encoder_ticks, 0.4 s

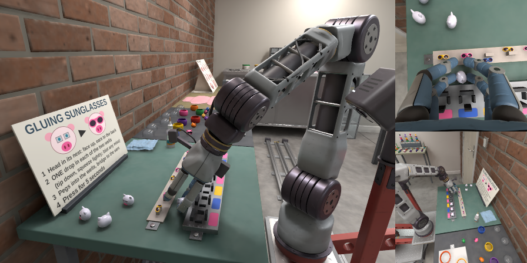R joints -45 -11 126 -30 48 155, 643 220 24, 50 -2 -86, -4 -100 0, 8, tips 18 -13 145, 18 12 144, -18 17 146, -18 -17 146. Torso joints 60. Camera 522 652 332, 17 -93 -32, -98 -18 1
1532,1924,3480,1705,2593,3808,8,18,-13,145,18,12,144,-18,17,146,-18,-17,146,60

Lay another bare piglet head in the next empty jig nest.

1540,1920,3469,1717,2596,3785,6,18,-12,145,18,11,144,-18,10,144,-18,-10,143,60
